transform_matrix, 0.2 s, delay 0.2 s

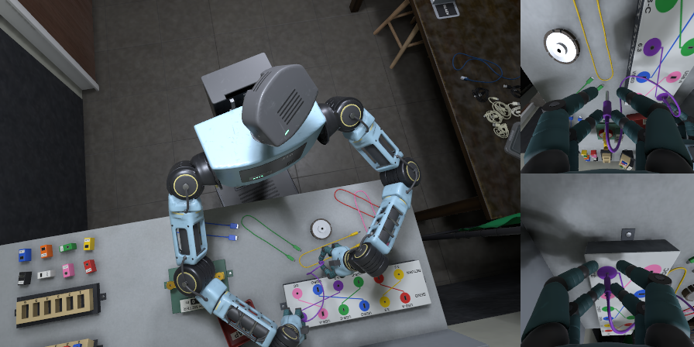R 579 -110 78, 5 28 -96, -97 26 3, 23, tips 19 -19 131, 19 20 131, -19 11 131, -19 -10 131. L 441 56 164, -8 -30 -95, 97 -26 0, 24, tips 19 20 131, 19 -20 131, -19 -12 130, -19 12 130. Base. Camera 325 -136 1209, -22 11 -97, 41 91 0
right matrix: -0.253 -0.966 0.048 0.579 -0.924 0.256 0.284 -0.110 -0.287 0.028 -0.958 0.078; gripper: 0.023; thumb: 0.019 -0.019 0.131; index: 0.019 0.020 0.131; middle: -0.019 0.011 0.131; ring: -0.019 -0.010 0.131
left matrix: 0.248 0.965 -0.080 0.441 0.919 -0.261 -0.296 0.056 -0.306 0.000 -0.952 0.164; gripper: 0.024; thumb: 0.019 0.020 0.131; index: 0.019 -0.020 0.131; middle: -0.019 -0.012 0.130; ring: -0.019 0.012 0.130
base: 0.000 0.000 0.000

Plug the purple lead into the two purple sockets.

right matrix: -0.253 -0.966 0.048 0.579 -0.924 0.256 0.284 -0.109 -0.287 0.027 -0.958 0.068; thumb: 0.019 -0.020 0.131; middle: -0.019 -0.004 0.124; ring: -0.019 0.005 0.123
left matrix: 0.248 0.965 -0.080 0.441 0.919 -0.261 -0.295 0.056 -0.306 0.000 -0.952 0.164; thumb: 0.019 0.021 0.131; middle: -0.019 0.004 0.123; ring: -0.019 -0.003 0.123
